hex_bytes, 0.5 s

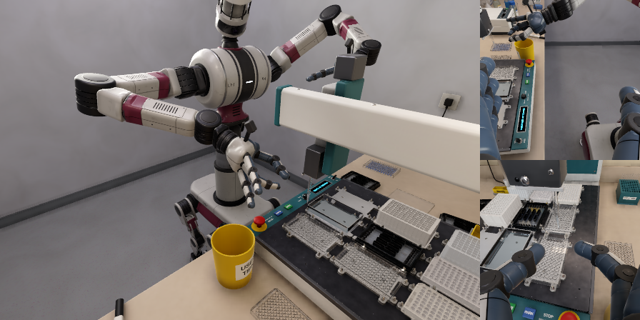R 89 330 521, 76 37 -53, -57 0 -82, 31, tips 0 -26 145, 23 98 133, 0 23 147, -23 98 133. L 301 176 908, -77 33 -54, -56 3 83, 126, tips 0 76 145, 23 -74 147, 0 -74 147, -23 -74 147. Camera 566, 0 47 88, 100 1 0

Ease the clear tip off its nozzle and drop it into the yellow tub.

8197FB842800800800D1F80083F7FF8008008008007BA7FD800800800800800800800800800000800800800800800800800800800800800800
